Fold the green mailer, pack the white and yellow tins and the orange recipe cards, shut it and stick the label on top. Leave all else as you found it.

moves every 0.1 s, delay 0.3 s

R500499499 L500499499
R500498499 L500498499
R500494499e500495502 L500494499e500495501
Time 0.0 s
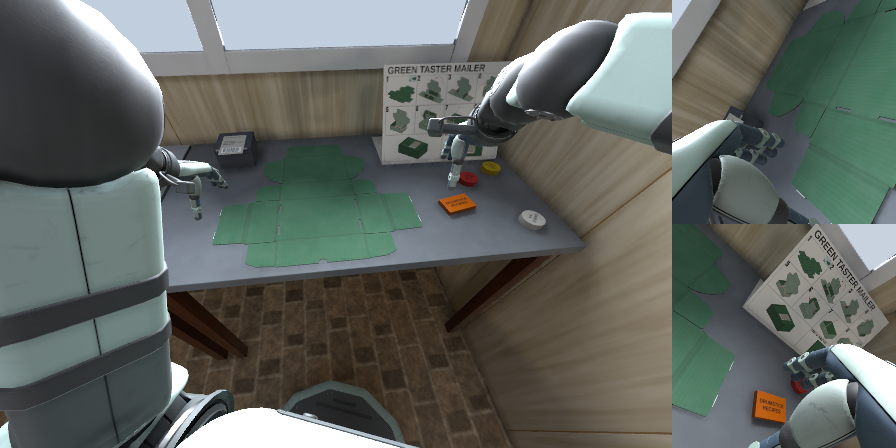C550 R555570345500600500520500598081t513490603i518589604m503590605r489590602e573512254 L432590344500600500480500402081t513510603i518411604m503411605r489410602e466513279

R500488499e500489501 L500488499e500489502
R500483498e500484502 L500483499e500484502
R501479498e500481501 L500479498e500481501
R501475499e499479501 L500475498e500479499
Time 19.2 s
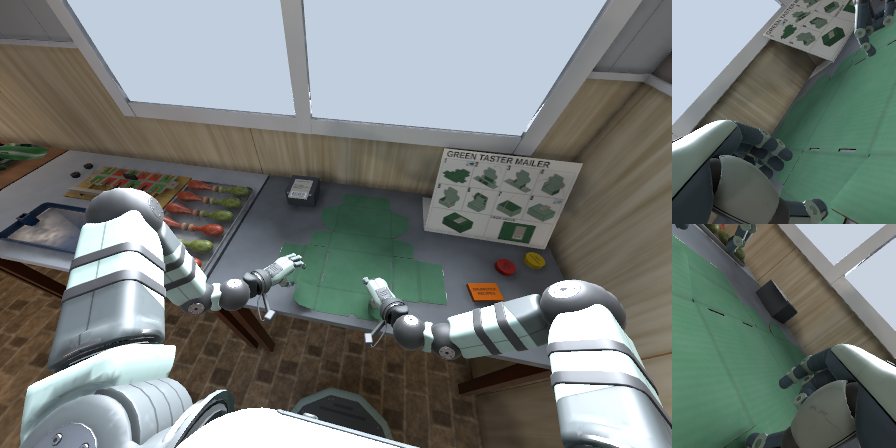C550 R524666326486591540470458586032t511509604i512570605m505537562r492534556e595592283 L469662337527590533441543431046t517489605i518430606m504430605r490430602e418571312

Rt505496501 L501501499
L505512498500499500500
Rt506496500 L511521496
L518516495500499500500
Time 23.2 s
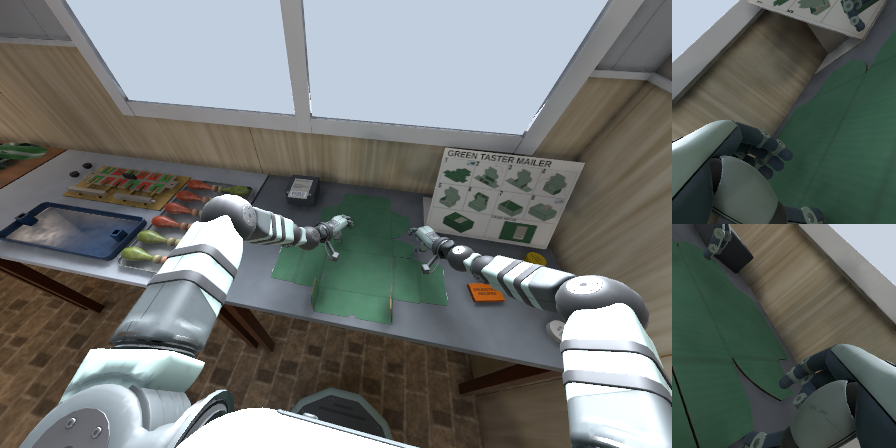C550 R568667372485591539469458585032t513508604i512570605m505537562r492534556e597588282 L508669383527591533442542430048t513491605i518430606m504430605r490430602e453581318

R495498501t503503501
R497497500t506504501 Lt501502500
R497495500t507505501
R497493500t508506501e502499499
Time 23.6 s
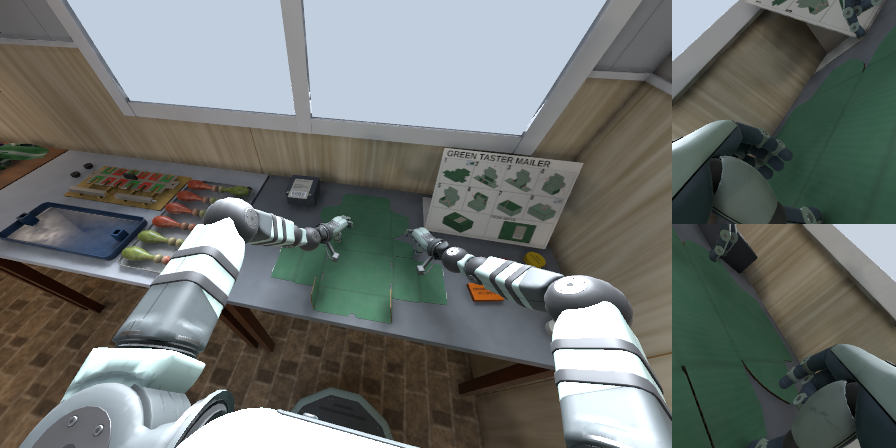C550 R565668374486591540469458585035t508505604i512570605m505537562r492534556e595589284 L508669384527591533442542430047t512490604i518430606m504430605r490430602e453582319

R496491500t509507500
R494487500t509508500
R491483501t509508500
R487481501t510508500 Lt502502501
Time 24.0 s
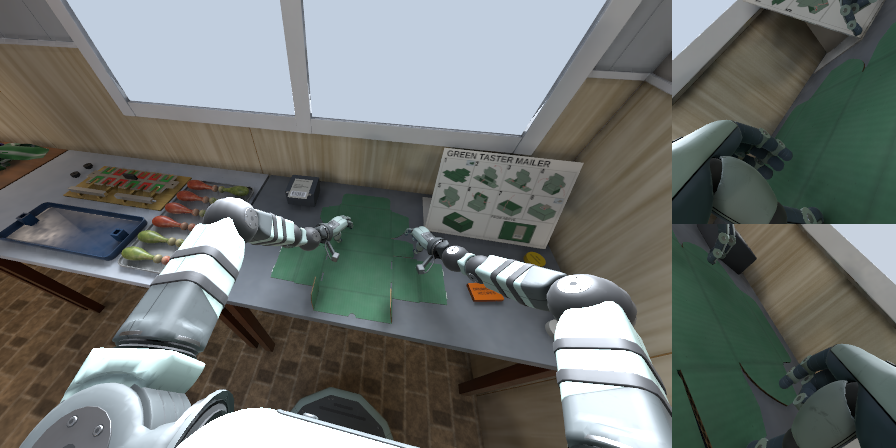C550 R565667374486591540468458585036t508505604i512570605m505537562r492534556e595588283 L508669384527591533442542430048t512491604i518430606m504430605r490430602e453582319

R484480502 Lt503502501
R481482502t511508500
R481485502t511508500
R497492499t511508500 Lt504503500
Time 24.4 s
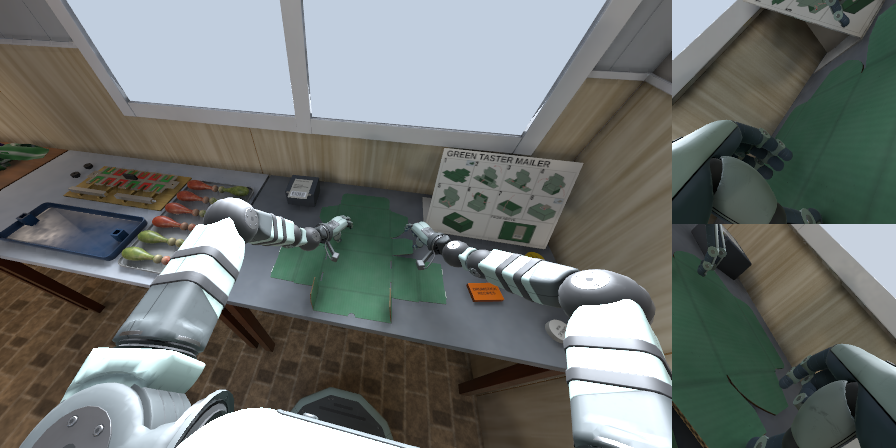C550 R563661374486591540468458585034t509507604i512570605m505537562r492534556e596583283 L508669384526591533442542430048t511491604i518430606m504430605r490430602e453582319

R517500496t511507500 Lt505503500
R528515495t507503500
R526524495t497497500 Lt504504500
R516518496t492494500
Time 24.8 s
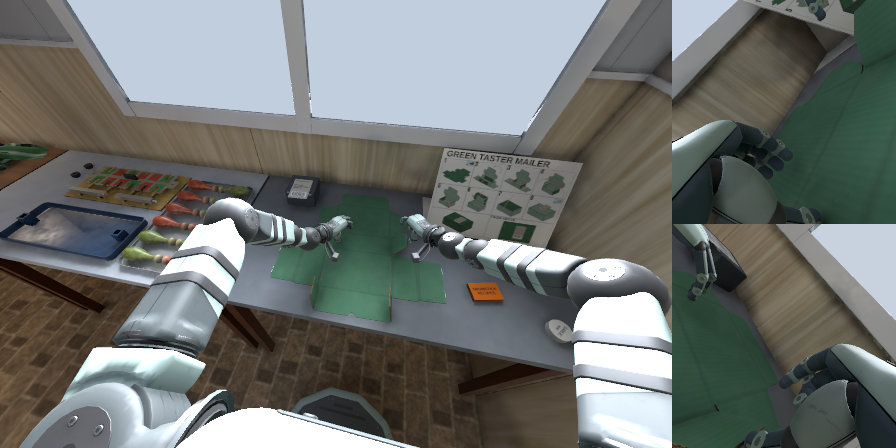C550 R560654375486591539468458585029t515512604i512570605m505537562r492534556e597578284 L508669384527591533442542430047t511490605i518430606m504430605r490430602e453582319

R505505498
hold
Rt498498500
Lt504504501
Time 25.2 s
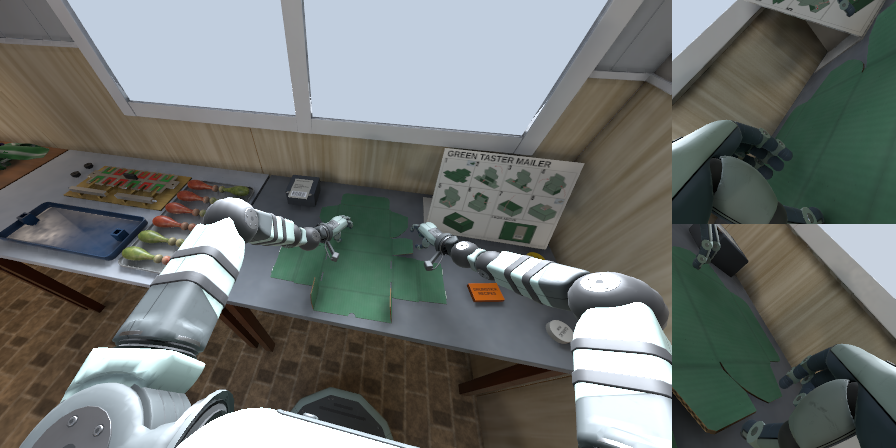C550 R569661373485591540469458585028t518513604i512570605m505537562r492534556e598584281 L508669384526591533442542430048t512491604i518430606m504430605r490430602e453582319

hold
hold
R500499500
Lt505504500
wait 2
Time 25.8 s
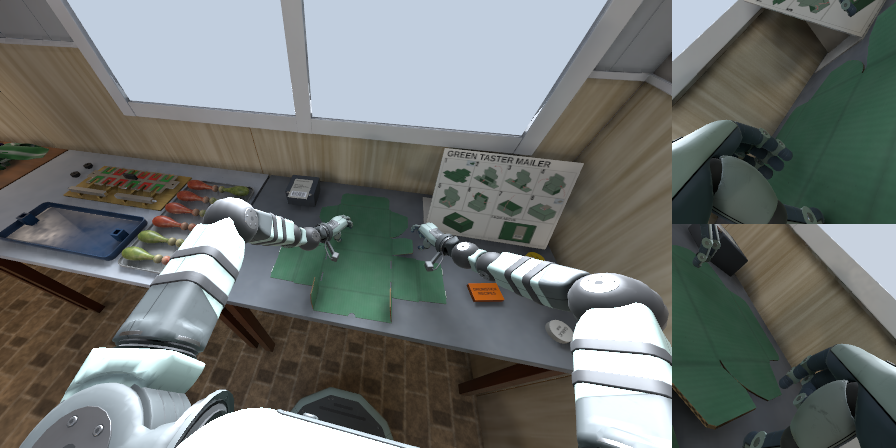C550 R570661373486591540469458585032t513509604i512570605m505537562r492534556e599584281 L508669384527591533442542430048t512491605i518430606m504430605r490430602e453582319

R496511502500499500500
R492521504
R484515505 Lt505505500
R478500504e490504506
R477484503e496490504
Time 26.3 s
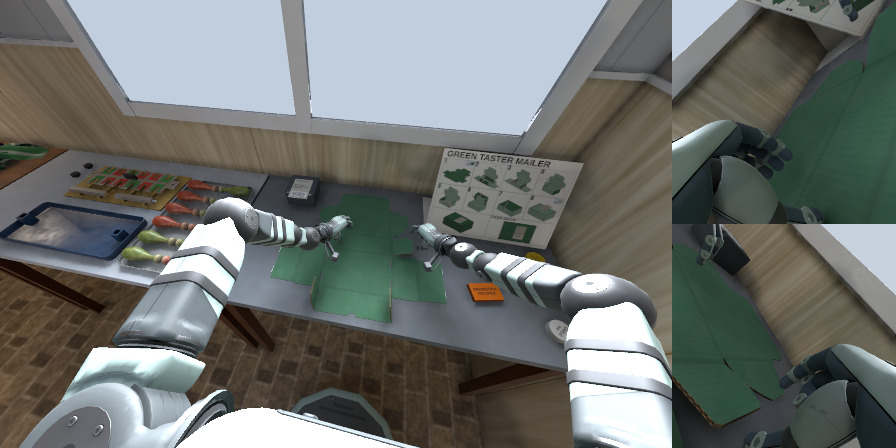C550 R568665374485591539468458585032t513509604i512570605m505537562r492534556e598586282 L508669384527591533442542430048t512491605i518430606m504430605r490430602e453582319

R477473503e498481504
R472471504e494479506
R466476505e489485508
R463490506t501501500
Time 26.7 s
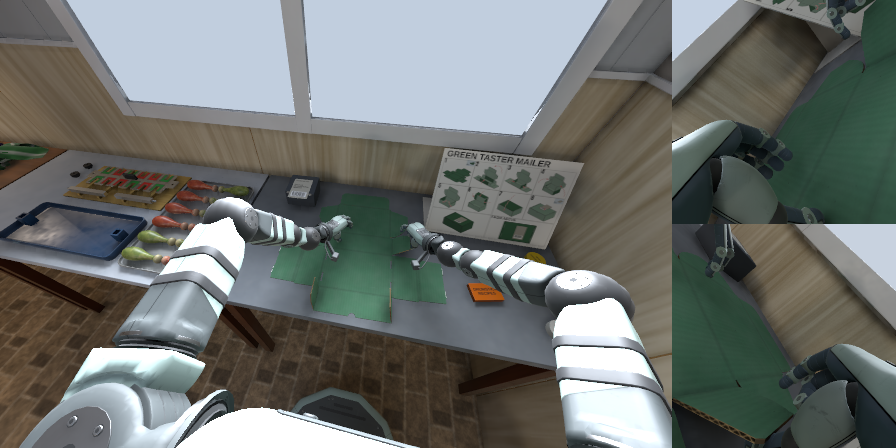C550 R559661376485591539468458585033t512508604i512570605m505537562r492534556e594584285 L508669384527591533442542430048t512491604i518430606m504430605r490430602e453582319

R462504506
R467515504t502502500
R475522503
R485523501t502502501 Lt505505500
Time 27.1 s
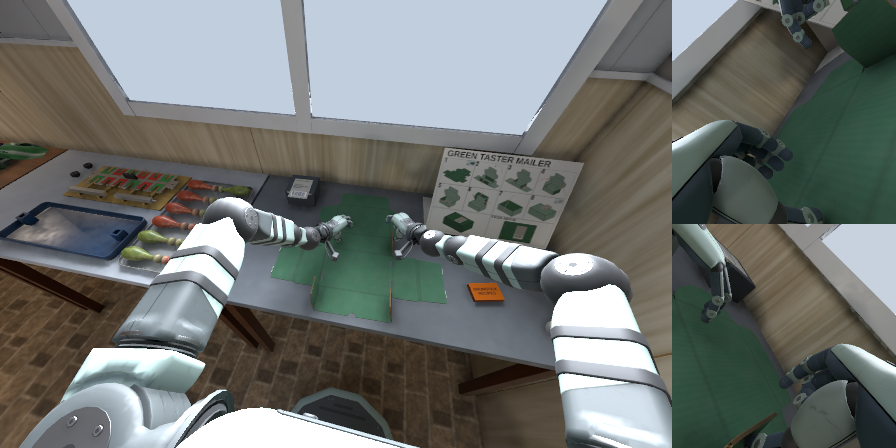C550 R543656378485591539468458585033t512508604i512570605m505537562r492534556e587582289 L508669384527591533442542430048t513491604i518430606m504430605r490430602e453582319

R493520500 L499502497
R498512499 L486491497
Rt501500500 L471480498500499500500
L458482503t498500500e470485500
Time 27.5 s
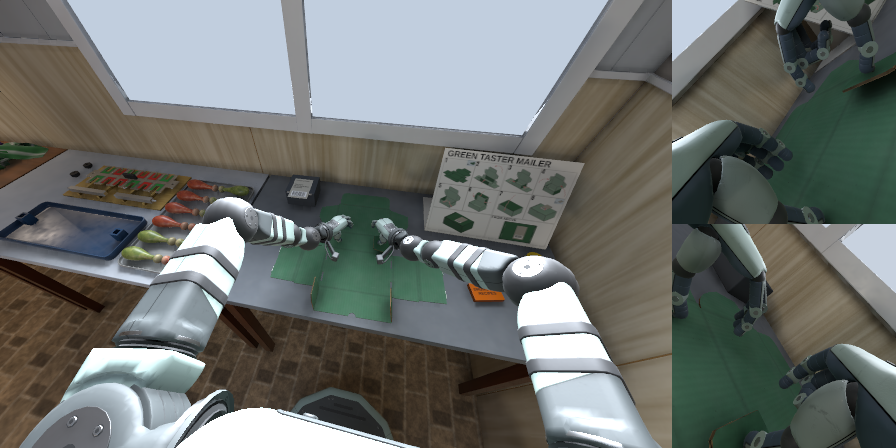C550 R536666379485591539468458585031t513510605i512570605m505537562r492534556e580590291 L508669384527591533442542430048t514491604i518430606m504430605r490430602e453581319

L452493506t496497500
Rt500498500 L450498507t496496500
Rt500497500 L453500507t497497500
L468506505
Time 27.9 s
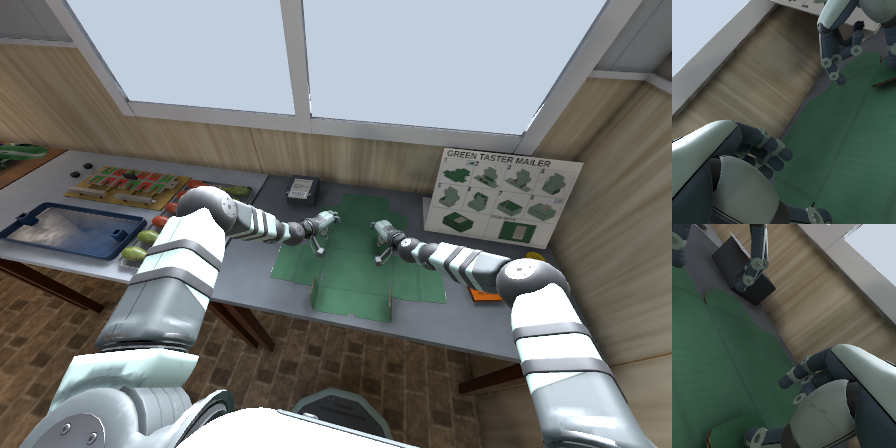C550 R535666380485591539468458585030t513511605i512570605m505537562r492534556e579590291 L494664384526591533443542430052t516495605i518430606m504430605r490430602e445575319

L485514501
Rt501497500 L497514499
L502511499
L508506499
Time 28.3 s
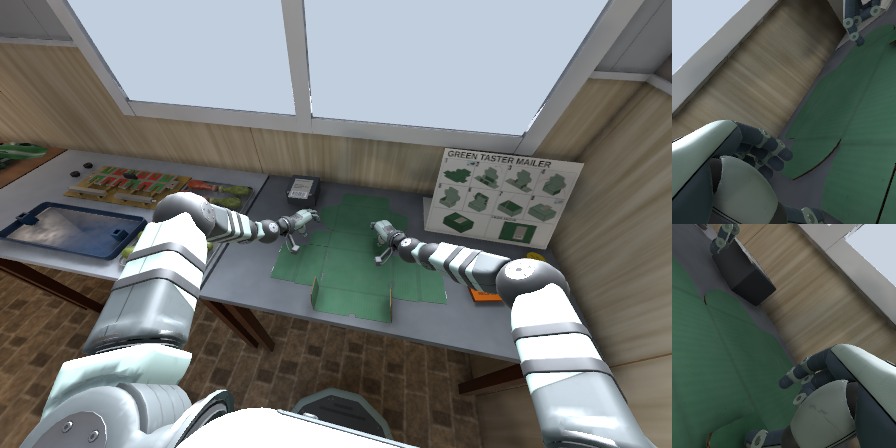C550 R536666380485591539468458585031t512510605i512570605m505537562r492534556e579590291 L478666387527591533443542430049t513492605i518430606m504430605r490430602e435577317

Rt501497500 L512502497
L509498497
Rt501496500 L504497498
L502497499t503499500
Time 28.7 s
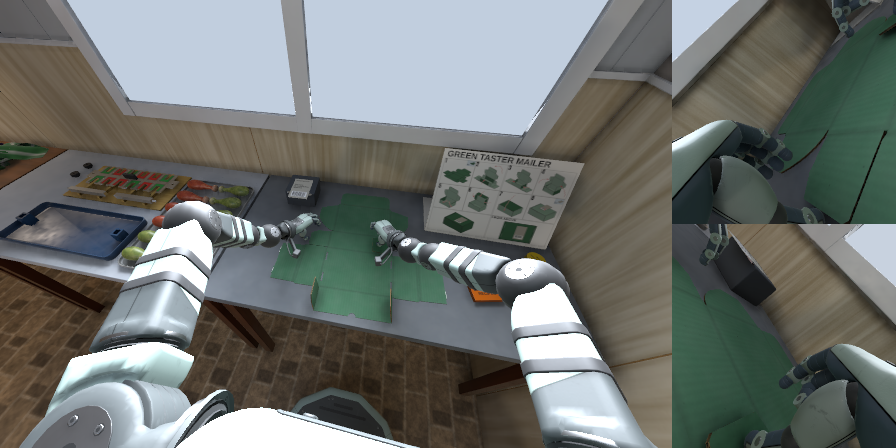C550 R535666380485591539468458585031t512510604i512570605m505537562r492534556e579590291 L479670387527591533443542430049t512491605i518430606m504430605r490430602e436583317

Rt502496500 L502496499t504499500
L502494499t505498500
L502491498
L504486498t506497501
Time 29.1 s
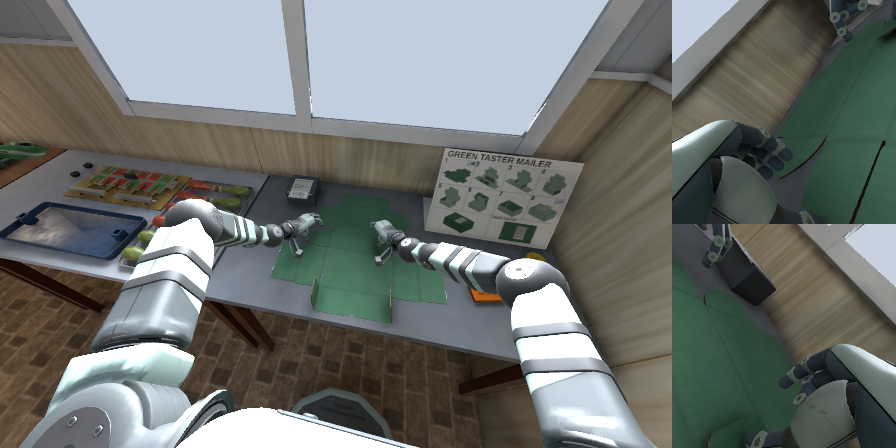C550 R535666380485591539468458585032t512509604i512570605m505537562r492534556e579590291 L481669387526591533443542430050t509493604i518430606m504430605r490430602e437582318

L507483498t507496501
L511481497t507496500
L514481496t507495500
L518482496t508494500
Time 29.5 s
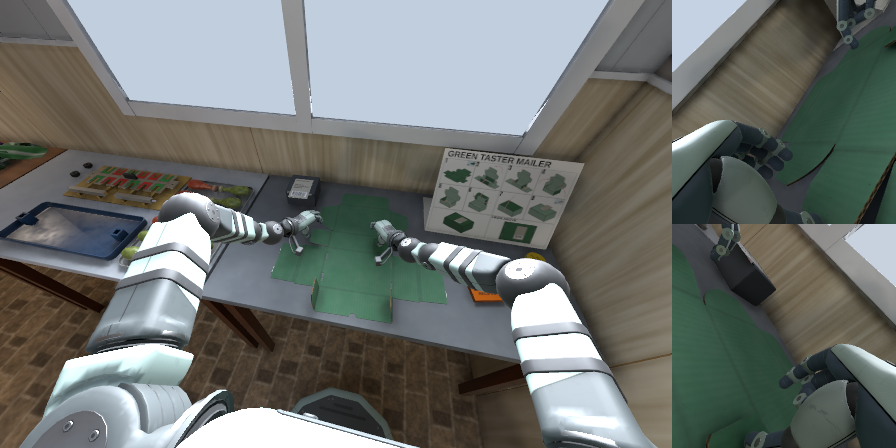C550 R535666380485591539468458585032t512509604i512570605m505537562r492534556e579590291 L481665386526591533443542430051t510494604i518430606m504430605r490430602e437578318

L517485496
Rt504498500 L501490499t509494500
L482499502
Rt504498501 L471513505t502499500
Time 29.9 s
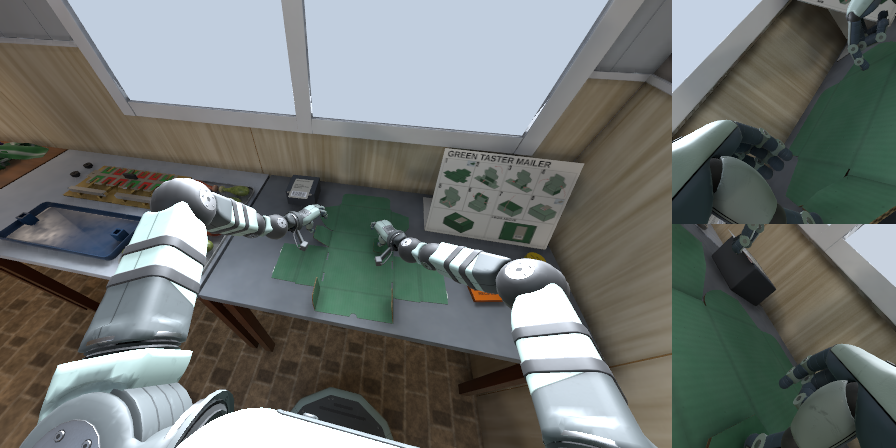C550 R536666380485591539468458585033t511508604i512570605m505537562r492534556e579590291 L486657386526591533443542430050t510493604i518430606m504430605r490430602e438570318

L473524504t496502500
L483519501t495503500
hold
Lt498502500
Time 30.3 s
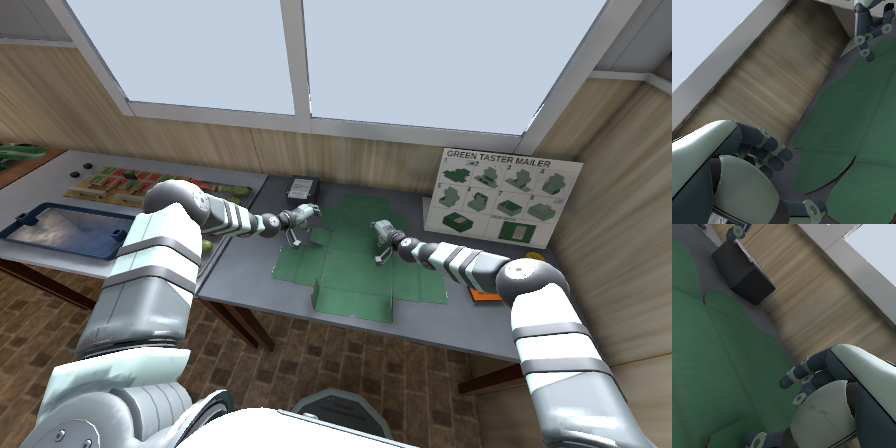C550 R535666380485591539468458585032t512508604i512570605m505537562r492534556e579590291 L478660387526591533443542430045t518488604i518430606m504430605r490430602e435571317

hold
Rt504498500 L501501500
L505512502
L511522503
